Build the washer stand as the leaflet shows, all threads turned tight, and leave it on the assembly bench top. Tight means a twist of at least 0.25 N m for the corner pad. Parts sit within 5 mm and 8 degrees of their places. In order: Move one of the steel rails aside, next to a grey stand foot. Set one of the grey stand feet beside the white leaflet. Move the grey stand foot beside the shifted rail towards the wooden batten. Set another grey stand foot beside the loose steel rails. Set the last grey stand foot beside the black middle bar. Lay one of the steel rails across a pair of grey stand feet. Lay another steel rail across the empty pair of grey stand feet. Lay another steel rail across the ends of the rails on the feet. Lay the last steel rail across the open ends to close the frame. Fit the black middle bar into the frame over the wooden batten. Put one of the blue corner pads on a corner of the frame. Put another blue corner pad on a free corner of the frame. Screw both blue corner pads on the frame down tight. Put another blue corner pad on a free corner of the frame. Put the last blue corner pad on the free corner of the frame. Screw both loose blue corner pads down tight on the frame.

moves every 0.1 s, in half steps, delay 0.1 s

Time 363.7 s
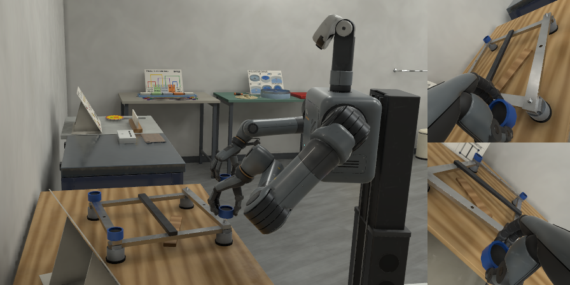C513 R514642727500600502407501462044t517519623i527580625m506579624r485573621e626580724 L515642629499600498592500461044t517484624i526423625m506423625r485429621e537604530

R376506519500470502500 L497506530499564498500
R380508518501468502500 L499506529499566498500e469454490
R391510516501470502500 L500506527499566498500
R417514510500480502500 L500506525499560498500
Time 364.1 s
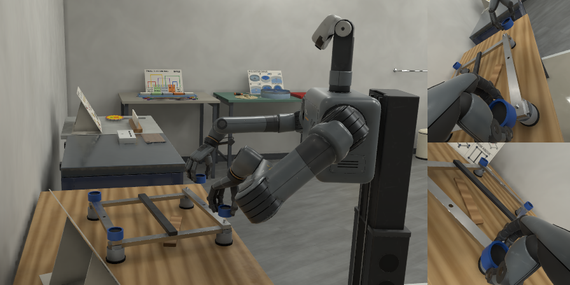C513 R489643731500600502418501442044t517519623i527580625m506579624r485573621e597583731 L514643635499600496564497424044t517484624i526423625m506423625r485429621e531597527

R445516505 L500506525498550500500
R475510502 L502512525500528500500
L504518526
R502498499501500502500 L502512515
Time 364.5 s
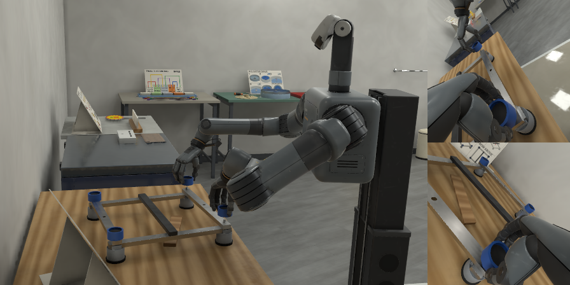C513 R478646732499600501422500438044t517519623i527580625m506579624r485573621e582587729 L514646641499600495539496408044t517484624i526423625m506423625r485429621e526591531

L500504506t500486498m500506499
hold
hold
hold
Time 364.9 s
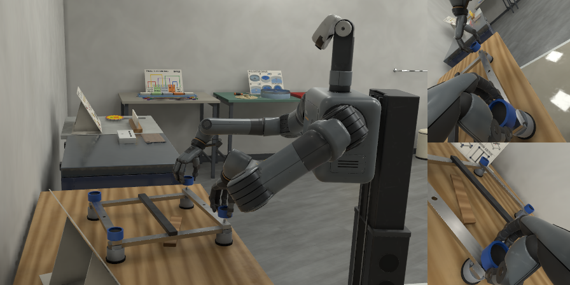C513 R479646732499600502422500437044t517519623i527580625m506579624r485573621e582587729 L514647642499600495539496408044t516483623i526423625m506423625r485429621e526592532

hold
hold
L500498500e518528500
Le538558503
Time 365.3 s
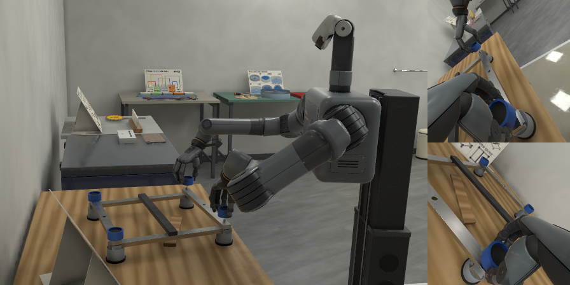C513 R479646732498600502422500437044t517519623i527580625m506579624r485573621e582587729 L514647642499600495539496408044t516483623i526423625m506423625r485429621e526592532

Le552572507
L500498500e557570512
L500498500e561568519
Lt503487498i500507499e564564524
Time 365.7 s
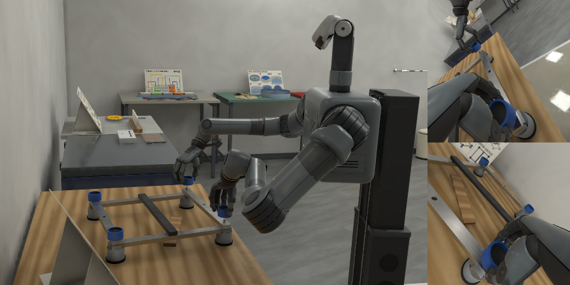C513 R479646732499600502422500437044t517519623i527580625m506579624r485573621e582587729 L514647642499600495539496408044t516483623i526423625m506423625r485429621e536605533

L498498500e567560529
Le567554535
Le549536527
hold
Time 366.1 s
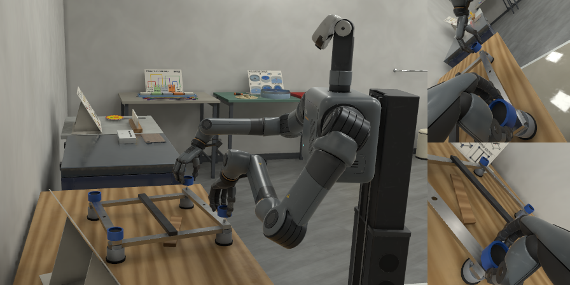C513 R479646732499600502422500437044t517519623i527580625m506579624r485573621e582587729 L514647642499600495539495408044t518484624i526423625m506423625r485429621e550618539

hold
hold
Lt501486498
R500498500e499528487
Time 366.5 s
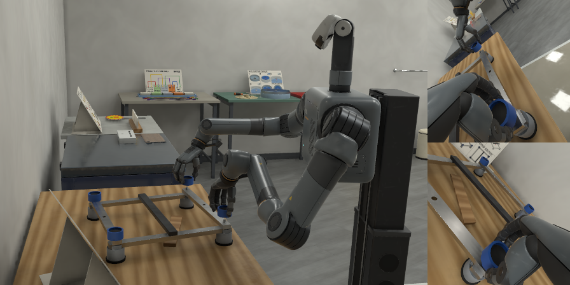C513 R479646732499600502422500437044t517519623i527580625m506579624r485573621e582587729 L514647642499600495539495408044t518484624i526423625m506423625r485429621e553620541

Re497554472
R500500500e493566461
R498498501e488562458
Re482558454
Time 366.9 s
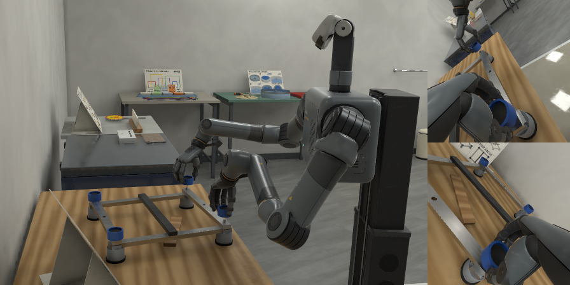C513 R479646732499600501422500437044t517519623i527580625m506579624r485573621e581596724 L514647642499600494539495408044t517484624i526423625m506423625r485429621e553620541

R498498501502500500500e478556449
Re472550446
R500498500e468544445
Re474532456
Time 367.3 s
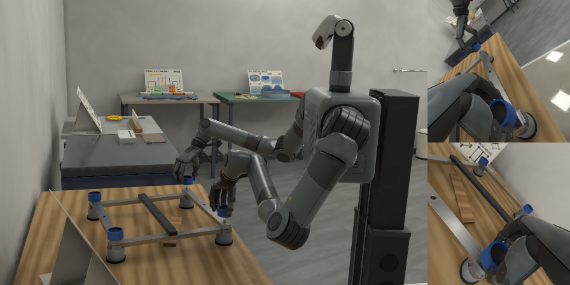C513 R479646732498600501422500438044t517519623i527580625m506579624r485573621e575610710 L514647642499600494539495408044t517484624i526423625m506423625r485429621e552620541

hold
hold
hold
R500508500498500500500 L501508502
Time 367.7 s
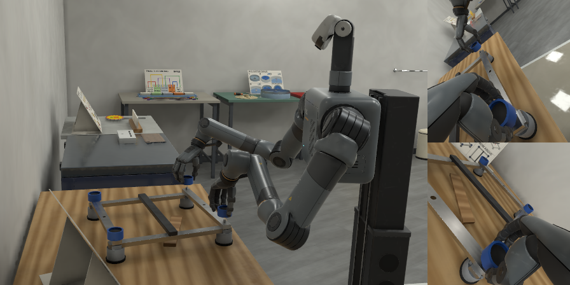C513 R479646732499600502422500437044t517519623i527580625m506579624r485573621e573612708 L514647642499600495539495408044t517484624i526423625m506423625r485429621e552620541

R499516498 L501518502498500500500
R499518498499500498500 L501520502
R500514500 L501514502
R500510500 L500512500
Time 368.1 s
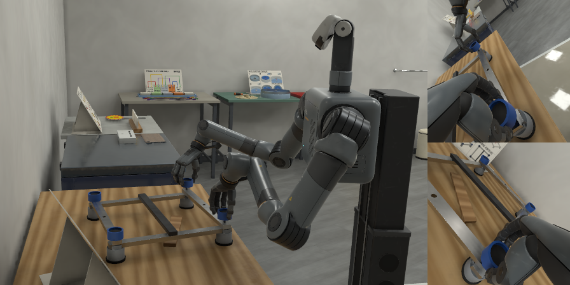C513 R478649732500600500422500437044t517519623i527580625m506579624r485573621e572612708 L514650642499600493539494408044t517484624i526423625m506423625r485429621e553620541

R500510500 L500510500
R500510500 L500510498500500502500
R500508500 L502508500t500486498
hold
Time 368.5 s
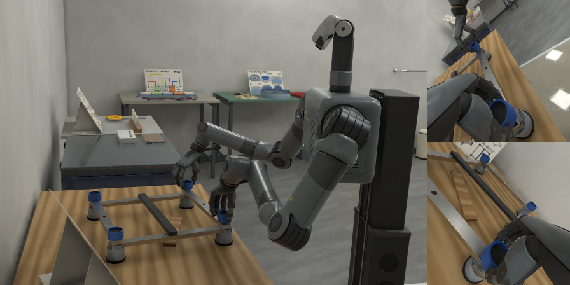C513 R478651732500600500422500437044t517519623i527580625m506579624r485573621e572612707 L514652642499600493539494408044t517484624i526423625m506423625r485429621e553621541

L500500500
R500500500
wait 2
R500500500498522500500 L500502500500522500500
R500502500498548500500 L500504500500550500500
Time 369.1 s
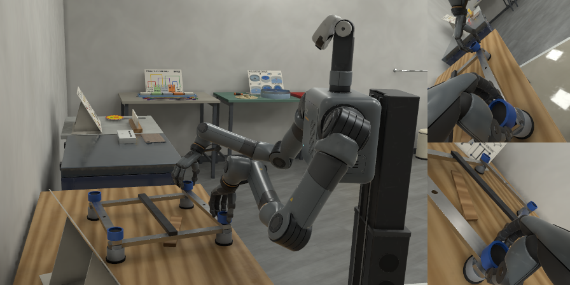C513 R478652732500600500422500437044t517519623i527580625m506579624r485573621e572612707 L515653642498600493539494408044t517484624i526423625m506423625r485429621e554621541

R500502498500576500500e541542452 L500504498500576500500
R500502498502594500500 L499504498500592498500
R500502498500602500500 L499502498500600498500e429444513
R500504498500604500500 L498502500500602500500
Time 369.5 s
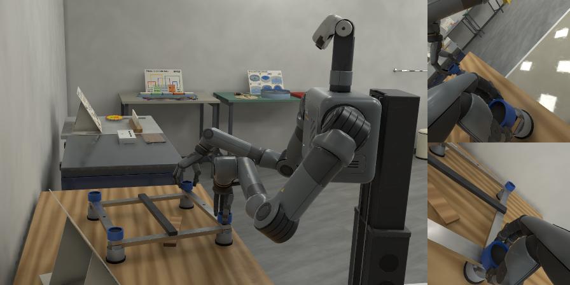C513 R479652731500600500401500483044t516519623i527580625m506579624r485573621e580620698 L514653642496600495490494401043t516483623i526423625m506423625r485429621e542612538

R500504498500608498500 L498504500500604500500
R499504498500608498500e471520427 L498502500500608498500
R499504498500610498500e464506454 L498502500500610498500
R497504497500610498500t502519497i499488499e455496481 L500504500500612500500
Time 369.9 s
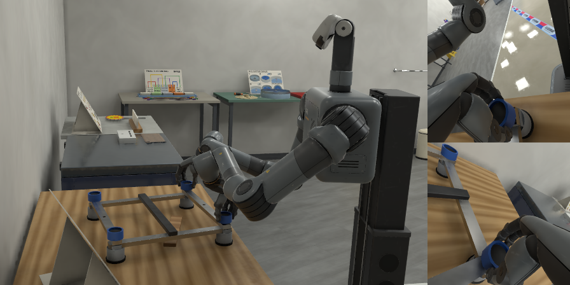C513 R479652731500600500419500558044t517519623i527580625m506580624r485573621e578627682 L514653642493600499424495435043t517483623i526423625m506423625r485429621e529601548

R497504497500612498500e439484495 L500504500498616500500
R498504500500612498500t502515497i500491499m500493498e420476489 L500504500498616500500t501490499i500505500m500504499e480438598
R498506500499594496500t501506499i500496499m500497499e425472496 L500504500498596500500t500496500i500502500m500502500e481434578
R499504498499568496500t500500499i500501500m500501500 L500504500498568500500t500501500i500499500m500499500
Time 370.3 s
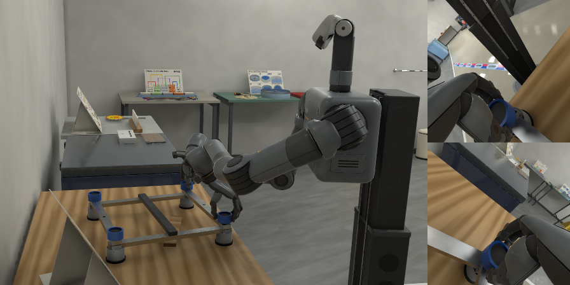C513 R478652730500600501487499599044t516519624i526579625m506579624r485573621e566624679 L514653642495600504401495512043t517484624i526423625m506423625r485429621e523590567

R500504498500518498500t500499500i500501500m500501500r500502500 L500504500500520500500i500499500m500498500r500498500
R500504498500470498500t500499500i500502500m500502500r500503500e529508515 L500502500500474498500t500501500i500498500m500498500r500497500e497504481
R502502500499430498500t500498500i500502500m500502500r500504500 L500500498501434496500t500502500i500498500m500497500r500496500
R502498500498402500500t500494500i500505500m500505500r499506500 L502498499501408496500t500505500i500495500m500495500r499494500
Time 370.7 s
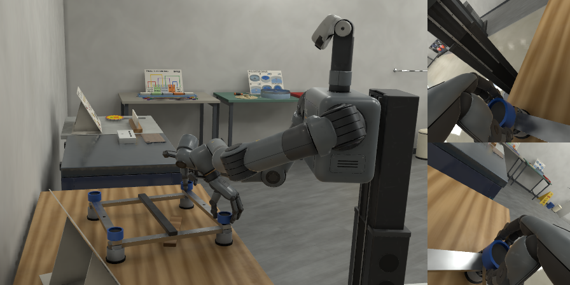C513 R478653730501600501505499600048t516517623i527581625m506581624r485575621e562622680 L514653643497600505405496531047t517485624i526421625m506421625r485427621e522585571

R502498500498390500500t500493500i500503500r499508500 L502500499501398494500t500505500i501494500m500495500r499489500
R502498500500388500500t501494500i500501500m500501500e582496561 L500498498501396494500i500496500r499491500
R501498502500392500500 L500498500501398494500
R501498502498394501500 L500500500501400496500i500501500
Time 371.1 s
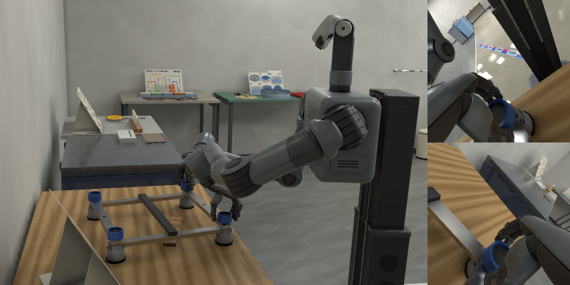C513 R478653731502600501427501569059t517510623i527585625m506585624r484583621e582623694 L514653642497600503412499452057t517490624i527415625m506416625r484417621e524594549

R500496502498396501500 L500500500501404496500e536538420
R500496502498396501500 L500498500501406496500
R501498502498398501500 L502498500501408496500
R499496504498400501500 L502498500500410498500e557550463
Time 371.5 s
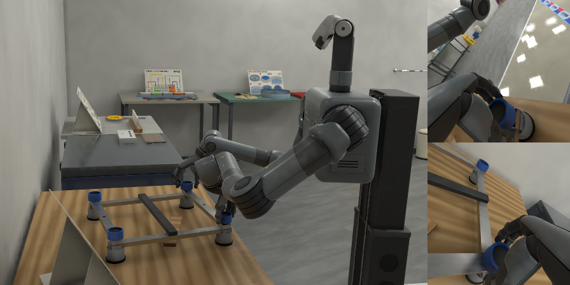C513 R478653731502600502400502509059t517509623i527584625m506584624r484584621e586617705 L514653642498600502457501410058t517490624i527416625m506416625r484416621e529599537

R498496501498400501500e450450543 L502500500500410498500
R498496501498398501500 L502500500500406498500
R498496501498398501500 L502500500500400500500
R497494503498402501500 L501498502498398500500
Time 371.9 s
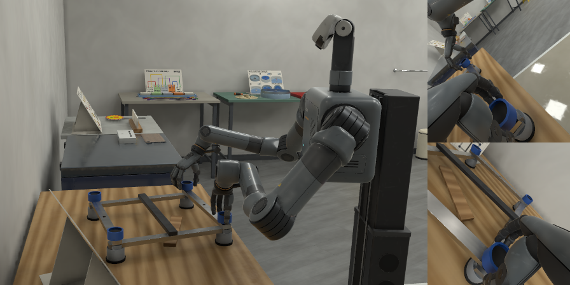C513 R478653731501600501421501439059t517509623i527584625m506584624r484584621e577606716 L514653642499600501523501403058t517491624i527416625m506416625r484416621e543611532

R500494502498410500500 L501498502498396500500
R500494502500416500500t500504500i500499499m500498500r500498500 L501500502498396500500t500498500i500502500m500502500r500502500e560544575
R500496502500434500500t500507500i500496499m500495500r500495500 L502498500496414501500t500495500i500505500m500505500r500505500
R498496500500456500500i500495500 L500498500496438501500m500505500
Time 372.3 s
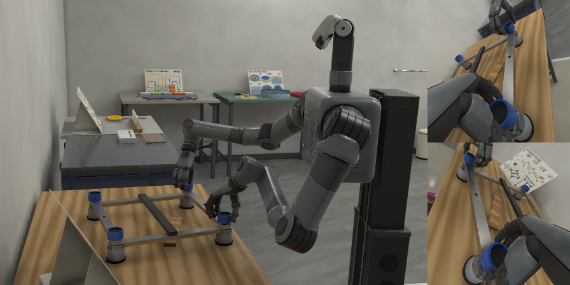C513 R478652731499600500483500402056t517511623i527583624m506583624r484583621e554593715 L515652642500600500588500452056t517490624i527417625m506417625r484417621e561625547

R500498498500476500500t500505500i499495500m500495500r500495500 L500498500498464501500t500495500i500505500m500505500r500505500
R500498498t500499500i500498500m500499500r500496500 Lt500496500i500504500m500504500r500504500
Rt500506500i500497500m500499500r500496500 Lt500498500i500502500m500501500r500505500
Rt501517498i499492500m500497500 Lt501488498i499507499m500503499r500505500
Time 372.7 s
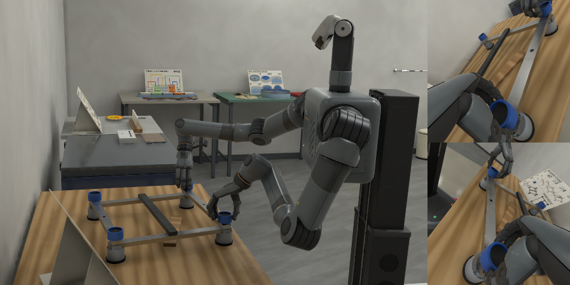C513 R478652731499600500498500400049t517514623i526579624m506579624r485578621e551591714 L515652642500600499596500473047t516486624i526422625m506422625r485422621e563626552

Rt501527495i499487499m500494499 Lt502478496i499512498m500506498
Rt501525495i499488498 Lt502478496i499512498
R499500498500508500500t501522496i499487498m500493499r500497500 L500500500500510500500t502481497i499512498m500507499r500502500
R499504498500520500500t501518497i499489498 L498504500500530500500t502484498i499510499r500503500
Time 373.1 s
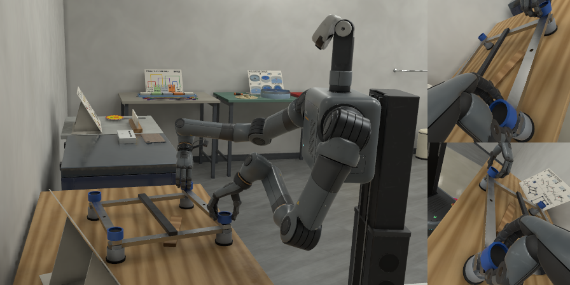C513 R478651732500600500497500400045t517517623i526578625m506578624r485575621e551591714 L515652642500600499596500473044t516483623i526422625m506422624r485427621e563626552

R500506498500540500500t502515498i499491499m500494499 L498506500500556500500t502487498i499509499m500506499e467482449
R499506498500562500500t502513498i499492499m500495499 L500508500500582498500t502488498i499508499m500505499
R498506500500580500500t502511498i500494499m500496499 L500508500500600498500t501490499i500506499m500504499
R498506500498590501500t502510499m500497500 L498506500500606498500t501491499
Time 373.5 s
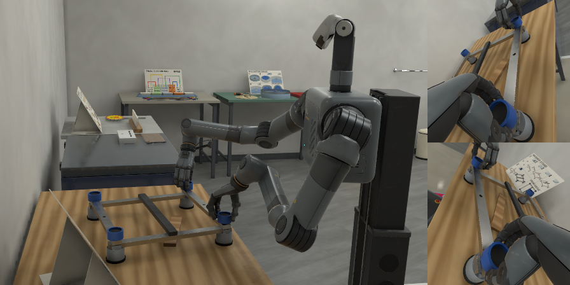C513 R478652731500600501470501405045t516516624i526577625m506578624r485572621e560596716 L514653642499600499579500439044t517484623i526423625m506423625r485429621e557622542

R500506500498596501500i500495500 L498504500500604498500t501492500
R500506500500602500500e591552481 L498504500500600498500i500505500m500503500
R500504500500604500500 L498504500502596499500i500504500
R498504500500604502500m500497499 L498502500502594499500t500493499m500502500
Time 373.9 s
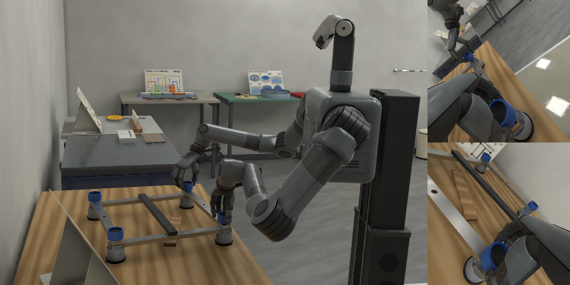C513 R478652732501600502417501445045t517516623i526578625m506578625r485572621e579606716 L514653642499600498516499401044t517484624i526424624m506424624r485430621e540609533

R498506500500602502500e538552448 L498502500500592498500t500494499
R498506500500602502500 L498504500500592498500t500496499i500503499
R498506500500604502500t502509499 L498504500500594498500i500502500m500502500
R498504500500604500500 L498504501500596500500
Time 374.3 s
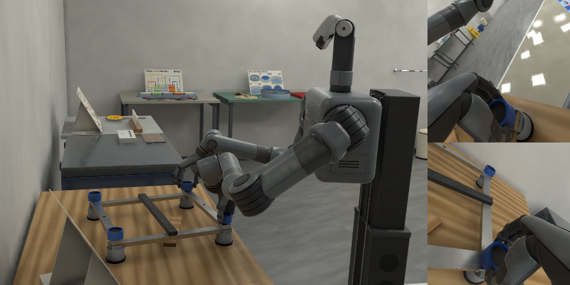C513 R478652732501600501401501517045t517516623i526578625m506578624r485572621e587616706 L514653642499600500450499413044t517484623i526424625m506424625r485430621e526596540

R498506501500606500500t502508499 L500504502498600500500t499495500i500503500
R500506502502608500500 L500502502498602500500i500504500
R500506500502612499500 L500502502499604498500
R500506500500614498500 L500504502498606500500m500502499
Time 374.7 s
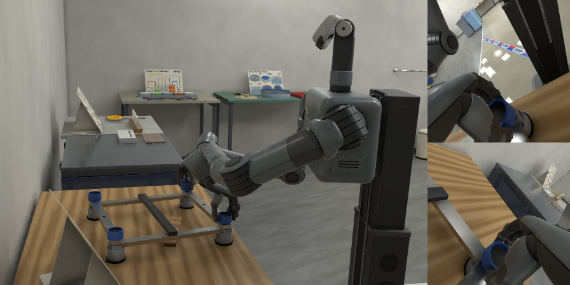C513 R478653731501600501450500586045t517516623i526577625m506578624r485572621e574624687 L514653643499600500403499477044t517484624i526423625m506423625r485430621e522588564

R500506500500604498500t501505500i500497500m500499500 L501504502498598500500t500497500i500502500m500501500e510466593
R500504500502580499500t500501500i500499500m500499500 L501504502498578500500t500499500i500500499m500501500e505458571
R500504500502542499500t500499500i500501500m500501500r500501500 L502504500498542500500t500501500i500499500m500499500r500499500e498460541
R500504500500494500500t500498500i500502500m500502500r500502500 L502502500498494500500t500502500i500498500m500498500r500498500e491474502
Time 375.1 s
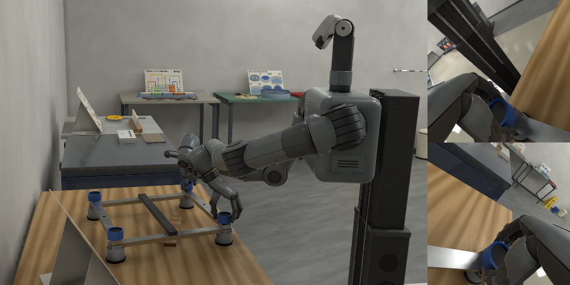C513 R478653731501600501513499599046t517515623i526578625m506578624r485572621e559621680 L514653643500600500408500539045t518485624i526423625m506423625r485430621e522580578

R502500500500450500500t500497500i500503500m500503500r500503500 L500502498500452500500t499502500i500498500m500497500r500497500e484494463
R502498500500414500500t500496500i500503500m500503500r500504500e577518538 L501500496500420500500t500503500i500497500m500497500r500496500
R502496500500396500500t500495500i501505500m500504500r499509500 L500498498500402500500t500505500i501494500m500494500r499491500
R502496500500390500500m500504500r499509500 L500496500500396500500t500504500i500495500r499489500
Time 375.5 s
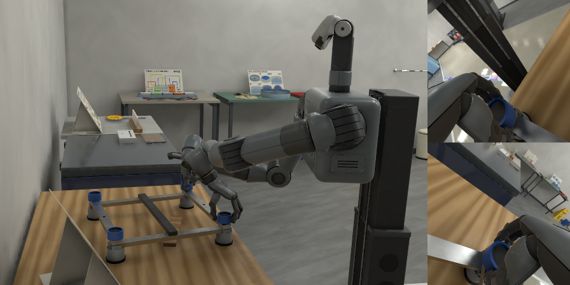C513 R478654731502600501470500596052t517512623i527581625m506581624r485576621e573624687 L514653643499600499400499499051t517487624i527420625m506420625r485426621e519581566

R502496500500390500500 L500498498502396500500i500497500e501528389
R500496500498392501500t499500500 L500498498502398500500
R500496500498394501500 L500498498500402500500
R500496502500398502500 L500500498500406500500
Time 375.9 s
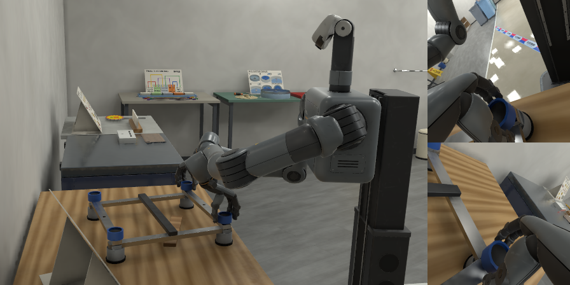C513 R478653732502600501411502545058t517509623i527584625m506584624r484584621e585620700 L514653643499600499428499430058t517490624i527416625m506416625r484416621e519584544

R500496502498398501500 L500500500502408500500
R500496502498400501500 L502498500502410500500
R498494501498400501500 L504498501502412500500
R498494501498398501500 L504498501501408502500i500501500
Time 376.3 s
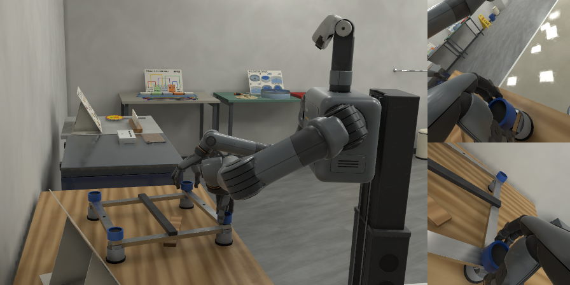C513 R478653732502600502402502482058t516510623i527584625m506584624r484584621e585611712 L514653642500600499480498402058t517491624i527416625m506416625r484416621e523587534

R498492500498398501500e420454523 L502498500500404502500
R498494500498400501500 L500498500500400502500
R498496500498406500500 L498498501500396502500
R500496500500412500500 L500498502499394504500
